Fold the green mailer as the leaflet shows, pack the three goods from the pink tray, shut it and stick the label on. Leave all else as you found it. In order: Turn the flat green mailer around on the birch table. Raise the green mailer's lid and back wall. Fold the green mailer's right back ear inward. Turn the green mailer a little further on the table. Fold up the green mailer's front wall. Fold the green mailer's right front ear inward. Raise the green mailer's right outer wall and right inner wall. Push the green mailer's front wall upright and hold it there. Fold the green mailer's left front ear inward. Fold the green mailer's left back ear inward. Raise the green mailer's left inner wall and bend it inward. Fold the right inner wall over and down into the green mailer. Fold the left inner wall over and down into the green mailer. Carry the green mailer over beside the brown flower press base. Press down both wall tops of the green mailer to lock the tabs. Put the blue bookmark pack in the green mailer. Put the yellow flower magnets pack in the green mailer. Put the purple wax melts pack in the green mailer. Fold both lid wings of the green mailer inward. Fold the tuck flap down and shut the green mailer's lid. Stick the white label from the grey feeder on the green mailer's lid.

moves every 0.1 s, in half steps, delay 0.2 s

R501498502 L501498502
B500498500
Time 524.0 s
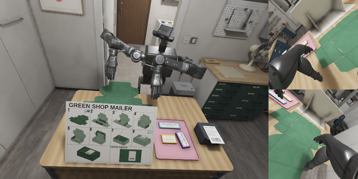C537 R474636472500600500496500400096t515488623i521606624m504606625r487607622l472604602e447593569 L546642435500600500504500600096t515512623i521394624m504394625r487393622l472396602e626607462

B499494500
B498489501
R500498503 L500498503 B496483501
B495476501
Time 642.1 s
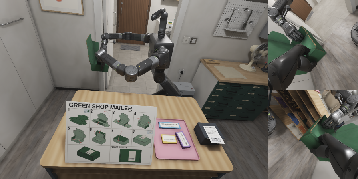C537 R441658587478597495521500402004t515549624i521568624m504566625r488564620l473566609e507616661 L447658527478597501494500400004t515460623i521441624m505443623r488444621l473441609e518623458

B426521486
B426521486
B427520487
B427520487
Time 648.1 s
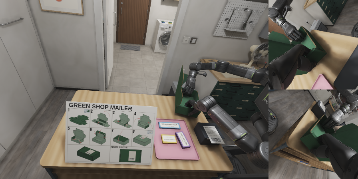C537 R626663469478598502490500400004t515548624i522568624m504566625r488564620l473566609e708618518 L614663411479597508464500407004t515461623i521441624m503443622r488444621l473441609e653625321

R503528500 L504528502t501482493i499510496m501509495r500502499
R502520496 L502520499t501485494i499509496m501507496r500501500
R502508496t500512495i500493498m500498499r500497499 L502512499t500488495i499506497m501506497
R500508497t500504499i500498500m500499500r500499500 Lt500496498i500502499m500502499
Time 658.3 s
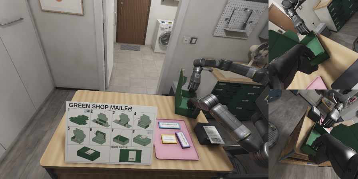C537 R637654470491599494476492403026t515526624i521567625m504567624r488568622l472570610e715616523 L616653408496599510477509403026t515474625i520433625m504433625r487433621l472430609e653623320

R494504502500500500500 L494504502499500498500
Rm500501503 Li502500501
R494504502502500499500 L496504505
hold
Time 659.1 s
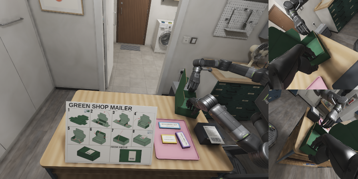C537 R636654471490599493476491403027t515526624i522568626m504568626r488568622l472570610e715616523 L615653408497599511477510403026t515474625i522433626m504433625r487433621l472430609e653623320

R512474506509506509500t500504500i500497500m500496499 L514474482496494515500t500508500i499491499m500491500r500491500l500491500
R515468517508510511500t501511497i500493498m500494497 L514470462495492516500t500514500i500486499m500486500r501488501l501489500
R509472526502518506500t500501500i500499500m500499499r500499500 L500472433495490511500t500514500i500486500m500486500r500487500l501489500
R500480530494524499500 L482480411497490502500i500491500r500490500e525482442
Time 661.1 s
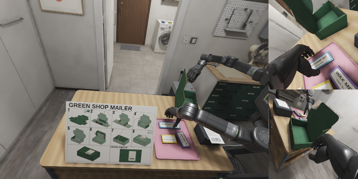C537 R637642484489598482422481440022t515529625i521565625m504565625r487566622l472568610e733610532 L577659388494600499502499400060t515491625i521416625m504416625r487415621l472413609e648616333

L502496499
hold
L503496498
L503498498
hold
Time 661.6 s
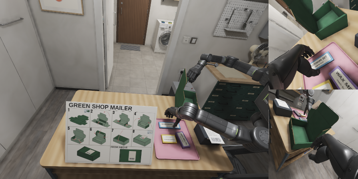C537 R637642484489598482422481440022t515529625i521565625m504565625r487566622l472568610e732610532 L577659388493600499502499400060t515491625i521416625m504416625r487415621l472413609e648616333

hold
L502504499
L502512499
L503524500500500497500
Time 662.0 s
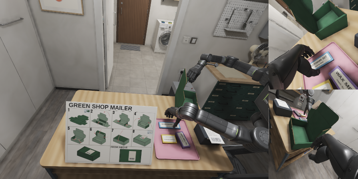C537 R637642484489598482422481440022t515529625i521565625m504565625r487566622l472568610e732610532 L577659388493600499502499400060t515491625i521416625m504416625r487415621l472413609e648616333

L503534500
L501538502
L503536500
L502526499502498499500
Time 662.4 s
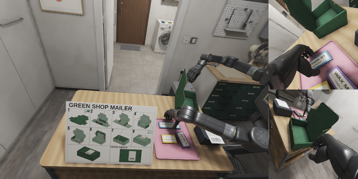C537 R637642484489598482422481440022t515529625i521565625m504565625r487566622l472568610e732610532 L577666388495600499502499400060t515491625i521416625m504416625r487415621l472413609e648619335

L502514499
L502506499500500500500
hold
L503500498
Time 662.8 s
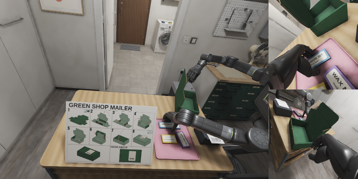C537 R637642484489598482422481440022t515529625i521565625m504565625r487566622l472568610e732610532 L577670388495600500503500400060t515491625i521416625m504416625r487415621l472413609e648621336

Lt500499500i500501500m500501500r500501500
Lt500496500i500505500m500505500r500505500l500504500
hold
R500496497 Lt500496500m500505500r500505500l500504500
Lt500496500i500505500m500505500r500505500l500504500
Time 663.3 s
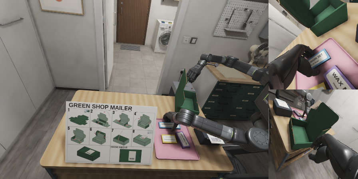C537 R637642484489598482422481440022t515529625i521565625m504565625r487566622l472568610e732610532 L577670388495600500503500400055t515488625i521418625m504420625r487419621l472416610e648621336

Lt500496500i501505500m500505500r500505500l500504500
R502498499 Lt500496500m500505500r500505500l500504500
Lt500496500i500505500m500505500r500505500l500504500
Lt500496500i500505500m500502500r500505500l500504500
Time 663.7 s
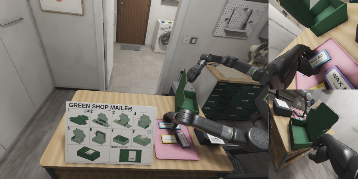C537 R637641484489598482422481440022t515529625i521565625m504565625r487566622l472568610e732610532 L577670388495600500503500400047t515485625i521422625m504425625r487424622l472421610e648621336

Lt500500499i500505500m500499500r500505500l500504500
Li500505500m500499500r501500500l500504500
Li500505500r500499500l500504500
Li500505500r500499500l500504500
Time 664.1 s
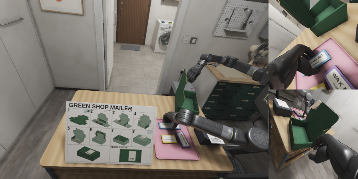C537 R637642484489598482422481440022t515529625i521565625m504565625r487566622l472568610e732610532 L577670388495600500502500400045t515486624i521426625m504425626r487428622l472426610e648621336

Lt500496500i500501499m500501499r500501500
Lt500491500i500503499m500502499
Lt501487499i500505499m500503499r500502500
Lt501488499i500507500m500503500
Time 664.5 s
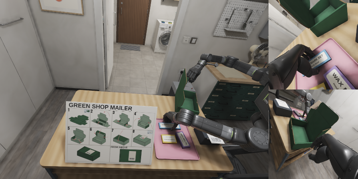C537 R637642484489598482422481440022t515529625i521565625m504565625r487566622l472568610e732610532 L577670388495600500502500400044t515485624i521427625m504426625r488428622l472429610e648621336

Lt500488499i500508499m500504500r500503499l500501500
hold
Lm500504499
Lt500488498
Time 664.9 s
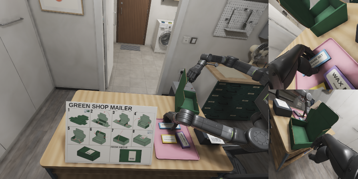C537 R637642484489598482422481440022t515529625i521565625m504565625r487566622l472568610e732610532 L577670388495600500503500400041t515483625i521427626m504427625r487428621l472430610e648621336

hold
R502494499497504500500 L502492496
R501490502494508499500 L502480496
R502486506490516497500 L505454496
R504480509488526497500 L511428495501498502500e498470474
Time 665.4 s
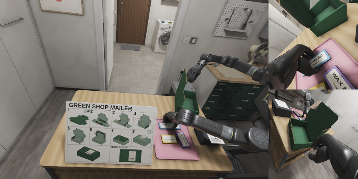C537 R637641484489598481421480442022t515529625i521565625m504565625r487566622l472568610e733610532 L577669388496600500503500400041t515483625i521427625m504427625r487429621l472430610e648620336

R504478512485530496500 L519422489501490502500e503470450
R504478512485532496500 L533434481500480500500
R504482512485532493500 L541456475499472498500
R503480510485532493500 L547470473500466500500
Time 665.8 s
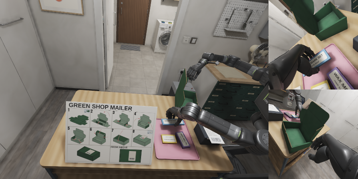C537 R637637487487596473410477462022t515529625i521565625m504565625r487566622l472568610e737609533 L581655386495600499510500400041t515483625i521427625m504427625r487429621l472430610e650615325

R503482510486532495500 L548482475500462500500
R503480510486534495500 L552486477502460499500r500501500
R503480508485534493500 L555488480502460499500
R501480509485532493500 L555488484502462499500
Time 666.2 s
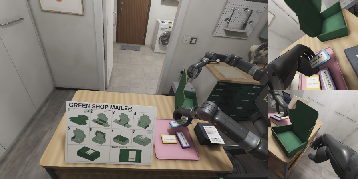C537 R637633489484593467403479486022t515529625i521565625m504565625r487566622l472568610e741607534 L591650381495600498535499406041t515483625i521427625m504427625r487429621l472430610e656615309

R500480507486532495500 L555488497500462500500
R498478504486532495500 L551488509500462500500
R497480502485532493500 L547486523502460499500
R497480502485532493500 L541488532500460497500
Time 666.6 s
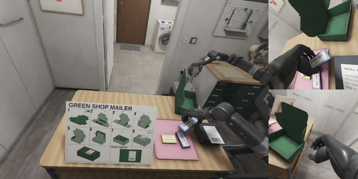C537 R637629490480590461402483511022t515529625i521565625m504565625r487566622l472568610e742606535 L602648380495600497559500419041t515483625i521427625m504427625r487429621l472430610e662614299

R497478500485534493500e494486499 L536490543499460498500
R496478498485534493500 L531490549500460500500
R496480495486532495500 L527492550500462500500e471490546
R495482494486532495500 L522494551500462500500
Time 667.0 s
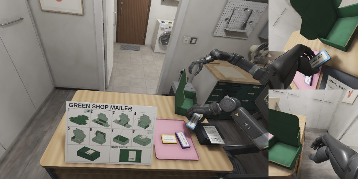C537 R635625490474587457407490535022t515529625i521565625m504565625r487566622l472568610e741604534 L609647388497600496580500440041t515483625i521427625m504427625r487429621l472430610e659613304

R494480495486532495500 L519494553500462500500
R491482491485532493500 L517494554500462500500
R493484490485532493500 L516496563500466500500
R493484488485532493500 L514498574500474500500
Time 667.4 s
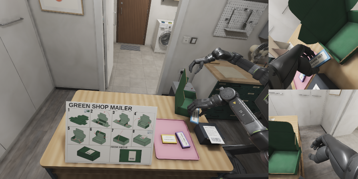C537 R633622489468584455417498556022t515529625i521565625m504565625r487566622l472568610e737602534 L613646399498600495593500463041t515483625i521427625m504427625r487429621l472430610e652612316

R493484488486532495500 L515498588500484500500
R491484487486534495500 L514498601e481494606
R492484486485534493500 L516500610e487492608
R492486486485532493500 L515504608e495494605
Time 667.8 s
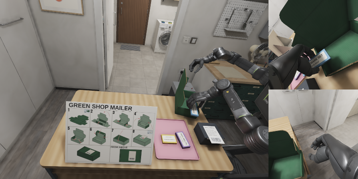C537 R631619487461580455433508574022t515529625i521565625m504565625r487566622l472568610e731601532 L615646418499600495597499476041t515483625i521427625m504427625r487429621l472430610e647612336

R491486484485532493500 L511522601e502506598
R491486484486532495500 L508544586e509518583
R491484484486532495500 L504568559e511532559
R491484484486532495500 L499584533e511542532
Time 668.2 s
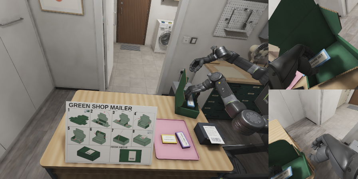C537 R629616485454577457453520586022t515529625i521565625m504565625r487566622l472568610e724598528 L617651439499600494597499476041t515483625i521427625m504427625r487429621l472430610e647613357

R490484483487530492500 L497580510
R489482481488530494500e463478477 L498562501
R489482481489524495500 L500538497
R491484484493514498500 L503520498
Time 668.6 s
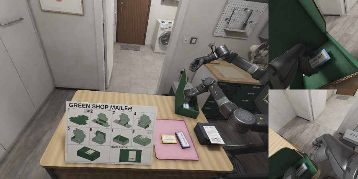C537 R626613482448576461474530592022t515529625i521565625m504565625r487566622l472568610e716595524 L617667444499600494597499476041t515483625i521427625m504427625r487429621l472430610e649621361

R495488489 L502508499
R498492494 L502500499
hold
hold
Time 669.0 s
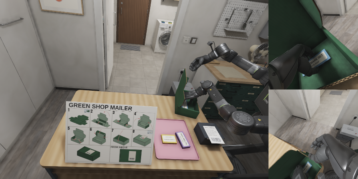C537 R625611480446575462480533592022t515529625i521565625m504565625r487566622l472568610e713593522 L617670444499600495597500476041t515483625i521427625m504427625r487429621l472430610e649622361

Li499507499r500500501
hold
L500498497
R501500494 L499498496t499488498r500502500
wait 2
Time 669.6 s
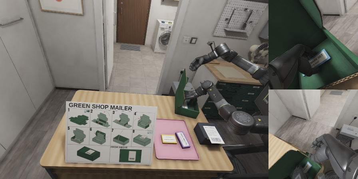C537 R624611480446575461480533592022t515529625i521565625m504565625r487566622l472568610e713593522 L617670444499600495597500476041t515483624i521427626m504427625r487428622l472430610e649622360

hold
Lt500492499i500505499m500502499
Lt500498500i500501500m500501500r500501500
Lt500501500i500499500m500499500r500499500l500499500
Lt500501500i500498500m500498500r500498500l500498500
Lt500501500i500498500m500497500r500497500l500497500
Lt500502500i500497500m500497500r500497500l500497500
Lt500506500i500492500m500493500r500491500l500491500
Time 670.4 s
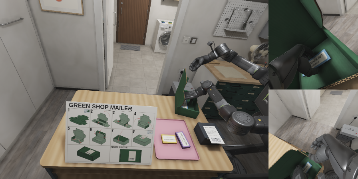C537 R624612480446575461480533592022t515529625i521565625m504565625r487566622l472568610e712593522 L617670444499600495597500476045t515485625i521425626m504426625r487427622l472429610e649622360

Li500492500m500493500r500490499l501489500
Lt500503500m500494500
Ll501494500
Lt500499500l500496500
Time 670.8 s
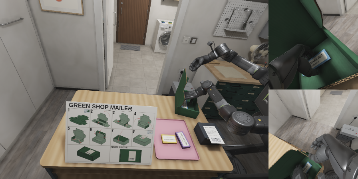C537 R624612480446575461480533592022t515529625i521565625m504565625r487566622l472568610e712593522 L617670444499600495597499476057t515490625i521418626m504418625r487418622l472419610e649622360

hold
L502492496
L505476496
L506452495
L509422491
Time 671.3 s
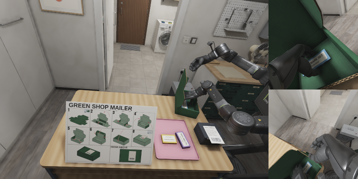C537 R624612480446575461480533592022t515529625i521565625m504565625r487566622l472568610e712593522 L617669443499600495597499476058t515490625i521417626m504417625r487416621l472414610e649622360

L509404481e490450490
L507404462e489450471
L502420439t500504500i500496500m500496500r500496500l500497499e489462448
L498450415500506500500t500507500i500493500m500493500r500494500l501497499e492480421
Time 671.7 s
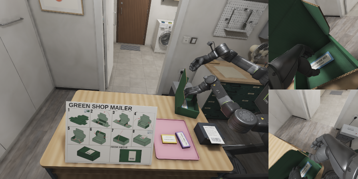C537 R624611480446575461480533592022t515529625i521565625m504565625r487566622l472568610e713593522 L618653441499600495597500476058t515490625i521417626m504417625r487416621l472414610e647613357

R500496497 L494474403500514500500
L492492404500524500500
L490500411498532501500
L490504415498536501500
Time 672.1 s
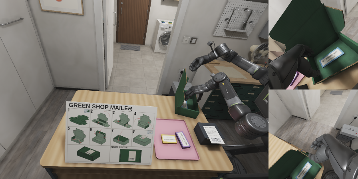C537 R624611480446575461480533592022t515529625i521565625m504565625r487566622l472568610e712593522 L617644424498600495595500469071t515496625i521410626m504410625r487410621l473411609e647611338

L487504418498538501500
L481504417498540501500
L477504420500538500500e534498414
L469506424500538500500
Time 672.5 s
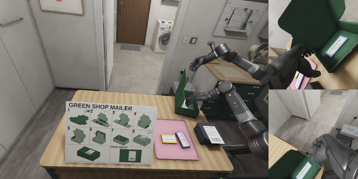C537 R624611480446575461480533592022t515529625i521565625m504565625r487566622l472568610e713593522 L615645407496600495584501445072t515497625i521410626m504410625r487410621l473411609e652613317

L460506428498538501500
L452508434498540501500
L446508440498540501500
L443510442500540503500
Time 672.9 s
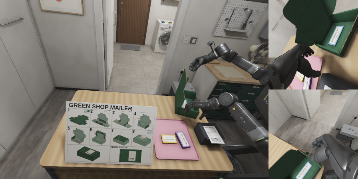C537 R624611479446575462480533592022t515529625i521565625m504565625r487566622l472568610e712593522 L607647391494600495566500425072t515497625i521410626m504410625r487410621l473411609e658613304

L441510446500538503500
L438510446498538501500
L438510449497540502500
L437510447498540504500
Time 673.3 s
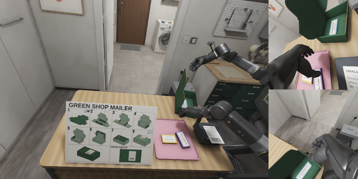C537 R624611479446575462480533592022t515529625i521565625m504565625r487566622l472568610e712593522 L595649379492600497542501409072t515497625i521410626m504410625r487410621l473411609e659615303

L438514449500538503500
L439522450498536501500
L448530459497530502500
R503498500 L463532470500520503500
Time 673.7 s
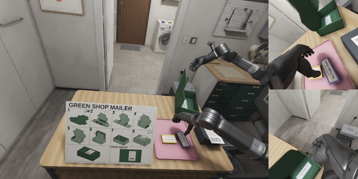C537 R624611479446575462480533592022t515529625i521565625m504565625r487566622l472568610e712593522 L582652369491600499516501401072t515497625i521410626m504410625r487410621l473411609e654615313

L480526480500510503500
L493514490
hold
hold
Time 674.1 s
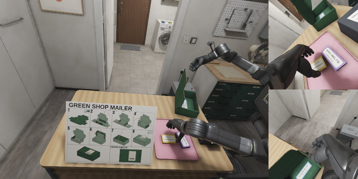C537 R624611479446575462480533592022t515529625i521565625m504565625r487566622l472568610e712593522 L574659363490600500503501400072t515497625i521410626m504410625r487410621l473411609e651615321

hold
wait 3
L504496502
hold
L503498500
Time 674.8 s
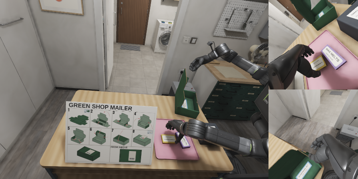C537 R624611479446575462480533592022t515529625i521565625m504565625r487566622l472568610e712593522 L574659363490599500503500400072t515497625i521410626m504410625r487410621l473411609e651615321

hold
hold
L503502500
L503510500
L501524502
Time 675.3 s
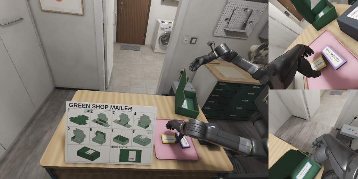C537 R624611479446575462480533592022t515529625i521565625m504565625r487566622l472568610e712593522 L574659363490599500503500400072t515497625i521410626m504410625r487410621l473411609e651616321

L501536502
L501538502
L503534500
L503524500
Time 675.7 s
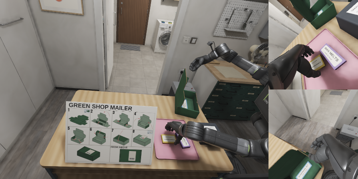C537 R624611479446575462480533592022t515529625i521565625m504565625r487566622l472568610e712593522 L574665363490600500503500400072t515497625i521410626m504410625r487410621l473411609e651619322

L503514500e501500504
L503506500
hold
hold
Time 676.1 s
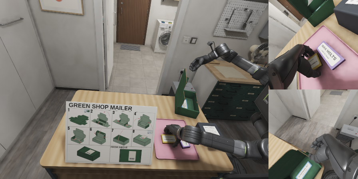C537 R624611479446575462480533592022t515529625i521565625m504565625r487566622l472568610e713593522 L574670364490599500503500400072t515497625i521410626m504410625r487410621l473411609e651620323

Li501500500m500501500r500502500l499502501
Lt500496500i501504500m500505500r500505500l499506500
Lr500505500
Lt500496500m500505500r500505500l500504500
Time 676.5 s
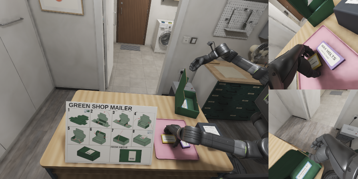C537 R624611479446575462480533592022t515529625i521565625m504565625r487566622l472568610e713593522 L574670364490599500503500400071t515496625i521410626m504411625r487412621l473413609e651620323

Lt500496500i500505500m500505500r500505500l500505500
Lt500496500i500505500m500505500r500505500l500506500
Lt500496500i500505500m500505500r500505500
Lt500496500i500505500m500505500r500505500l500505500
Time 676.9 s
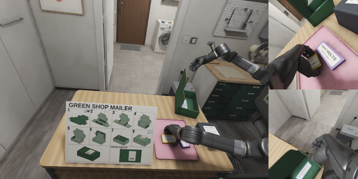C537 R624611480446575462480533592022t515529625i521565625m504565625r487566622l472568610e713593522 L574670364490599500503500400061t515492625i521413625m504418625r487418621l473421609e651620323

Lt500496500i500505500m500505500r500505500l500506500
Lt500496500i500505500m500505500r500505500
Lt500501500i500505500m500500499r500501500l500505500
Li500505500m500499500r500499500l500505500
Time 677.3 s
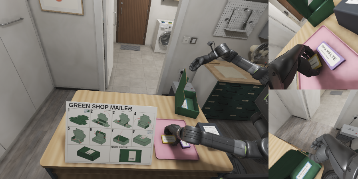C537 R624611480446575462480533592022t515529625i521565625m504565625r487566622l472568610e713593522 L574670364490599500503500400055t515490625i521416625m504422626r487423621l472427609e651620323

Li500505500l500505500
Lt500499500i500505500l500505500
Li500505500l500505500
Li500505500l500505500
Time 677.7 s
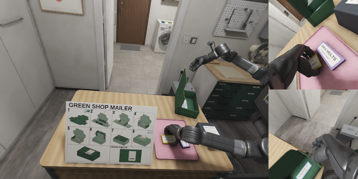C537 R624611480446575462480533592022t515529625i521565625m504565625r487566622l472568610e713593522 L574670364490599500503501400055t515491625i521420625m504421626r487422622l472433609e651620323

Li500505500l500505500
Li500505500l500505500
Lt500498500i500501500m500501500l500500501
Lt500493500i500502500m500502500l500486500
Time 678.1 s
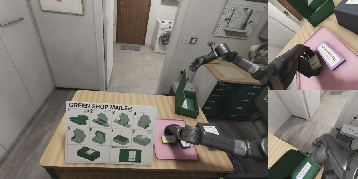C537 R624611480446575462480533592022t515529625i521565625m504565625r487566622l472568610e713593522 L574670364490599500503501400054t515491625i521422625m504421626r487422622l472439609e651620323

Lt501488499i500504499m500503499r501501500
Lt501487499i500506499m500503499
Li500507499m500504499
Lt500488499i500509499m500506499r500502500l501501500
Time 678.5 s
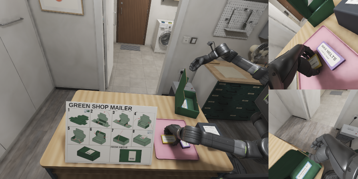C537 R624611479446575462480533592022t515529625i521565625m504565625r487566622l472568610e712593522 L574670364490599500503501400051t515488624i521422625m504422625r488422622l472426609e651620323

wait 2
L503488498
L503474498
L507444500
L515422504500498500500
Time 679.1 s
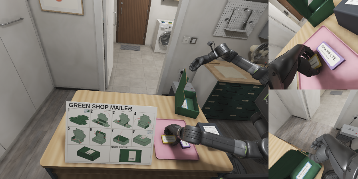C537 R624611479446575462480533592022t515529625i521565625m504565625r487566622l472568610e712593522 L574668363490599500504500400050t515488625i521423625m504423625r488423622l473427609e651619322

L529420509500488500500
L542434514500478500500
L552456514500468500500e533490426
L555472514500464500500
